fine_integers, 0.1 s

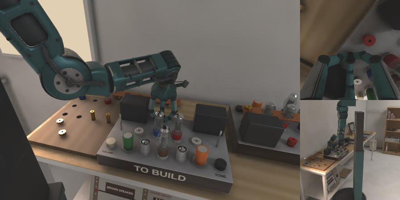R 280 -373 86, 0 0 -100, -96 28 0, 16, tips 0 -16 151, 16 9 152, -14 8 152. Base. Camera -251 -203 497, 83 -19 -52, -21 -98 2
28033,-37308,8556,-18878,25095,-61,1616,0,-1552,15105,1555,898,15178,-1358,784,15154,0,0,0

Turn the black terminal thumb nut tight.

27873,-37521,8634,-18790,25183,-92,161,0,-952,14806,704,447,14728,-508,334,14705,-4,0,-5
